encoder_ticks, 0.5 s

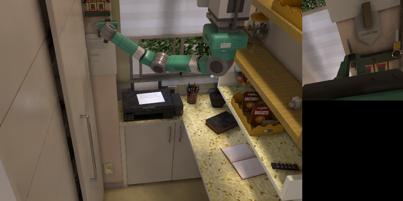R joints -52 69 -24 61 -52 -83 -126, 501 572 1662, 100 0 -7, 0 100 0, 17. Torso joints 528. Base. Camera -1381 561 2374, 81 -11 -58, -13 -99 1
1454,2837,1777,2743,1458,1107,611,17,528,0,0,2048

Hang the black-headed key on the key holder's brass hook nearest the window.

1467,2814,1751,2753,1426,1130,638,0,528,0,0,2048
